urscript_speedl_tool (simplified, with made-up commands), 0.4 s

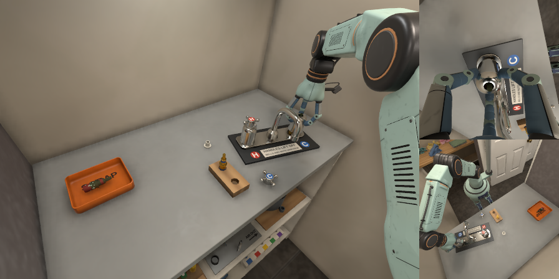R 349 409 626, 0 100 0, -41 0 -91, 43, tips 0 -30 146, 25 14 146, -26 16 146. Base. Camera 490, 3 64 77, 100 -5 0

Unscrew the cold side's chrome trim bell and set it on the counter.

speedl(in_tool([0.001, 0.002, -0.115, 0.00, 0.00, 0.00]), a=5)
rq_move(205)
set_thumb([0.000, 0.000, 0.000])
set_index([0.000, 0.000, 0.000])
set_middle([0.000, 0.000, 0.000])
set_base([0.000, 0.000, 0.000])
